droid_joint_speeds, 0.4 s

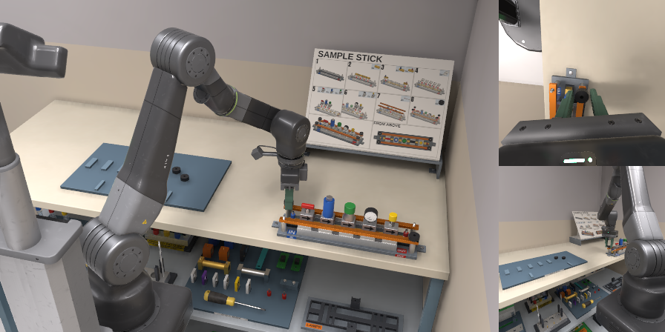R joints 30 38 86 0 56 -131, 458 -304 67, 0 0 -100, 98 20 0, 31. Torso joints 466. Base. Camera -699 -518 933, 81 23 -54, 26 -96 -1

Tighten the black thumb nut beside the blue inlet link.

[0.00, 0.00, 0.00, 0.00, 0.01, -0.06, 0.88, 0.000, 0.000, 0.000, 0.000]
